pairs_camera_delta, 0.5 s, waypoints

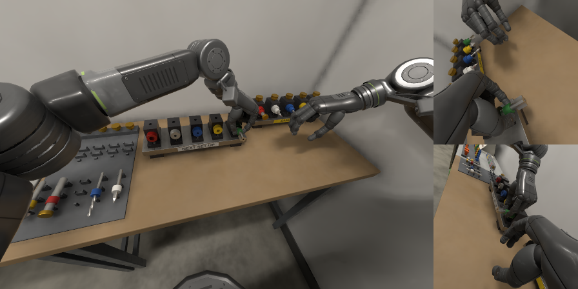R 253 -33 421, -33 70 64, -93 -37 -7, 40, tips 15 19 125, 23 74 125, 6 75 125, -10 40 66, -21 39 60. L 70 -44 449, -7 68 73, -96 15 -23, 4, tips 15 -34 124, 16 -62 125, 7 -45 63, -10 -43 56, -22 -42 51. Base. Head -15 31. Camera 361, 7 -69 -72

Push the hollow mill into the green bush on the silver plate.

R: position x=+0 y=+0 z=+0 grip=+1 thumb thumb_x=+0 thumb_y=+0 thumb_z=+0 index index_x=+0 index_y=+0 index_z=+0 middle middle_x=+0 middle_y=+0 middle_z=+0 ring ring_x=+1 ring_y=+0 ring_z=+0 little little_x=+0 little_y=+0 little_z=+0 | L: position x=-3 y=-8 z=+8 rotation rx=+0.1 ry=+0.0 rz=+0.0 grip=-1 thumb thumb_x=+0 thumb_y=+1 thumb_z=+0 index index_x=+0 index_y=-1 index_z=+0 middle middle_x=+0 middle_y=+0 middle_z=+0 ring ring_x=+0 ring_y=+1 ring_z=+0 little little_x=+0 little_y=+0 little_z=+0 | base forward=+0 left=+1 turn_left=+0.0
